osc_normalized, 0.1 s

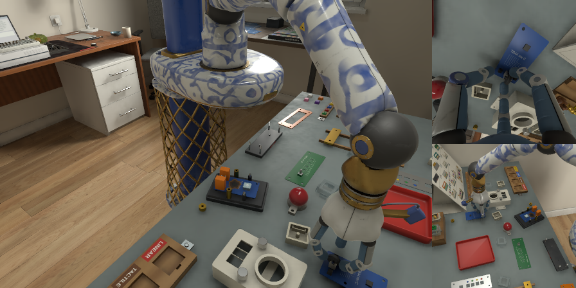R 612 -204 39, -2 3 -100, 26 -96 -3, 29, tips 0 -28 146, 17 10 149, -18 11 149. Base. Camera 709 -555 480, -65 52 -56, 63 78 -2

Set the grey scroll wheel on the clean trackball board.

[0.000, 0.000, 0.000, 0.000, 0.000, 0.000, 0.80, 0.000, 0.000, 0.000, 0.000, 0.000, 0.000, 0.000, 0.000, 0.000, 0.000, 0.000, 0.000]
